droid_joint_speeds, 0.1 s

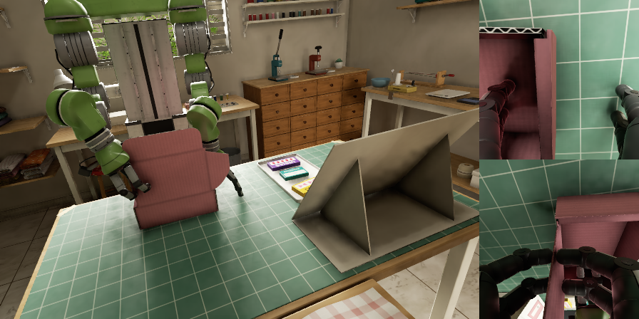R joints -9 1 64 48 154 134 -32, 553 -26 112, 4 40 -92, -100 2 -4, 1, tips 19 -12 128, 18 5 126, -18 10 125, -18 -11 130. L joints -5 -13 60 62 128 139 43, 492 158 19, 0 -1 -100, -1 100 -1, 120, tips 18 74 147, 18 -62 151, -18 -73 147, -18 74 146. Torso joints 735. Base. Camera 1206 88 453, -89 19 -41, 25 96 -9

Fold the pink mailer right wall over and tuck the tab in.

[0.00, 0.00, 0.00, 0.00, 0.00, 0.00, 0.00, 1.00, 0.000, 0.000, 0.000, 0.000, 0.000, 0.000, 0.000, 0.000, 0.000, 0.000, 0.000, 0.000, 0.00, 0.00, 0.00, 0.00, 0.00, 0.00, 0.00, 0.17, 0.000, 0.000, 0.000, 0.000, -0.031, 0.000, 0.000, 0.000, 0.000, 0.000, 0.000, 0.000, 0.000, 0.000, 0.000, 0.00]
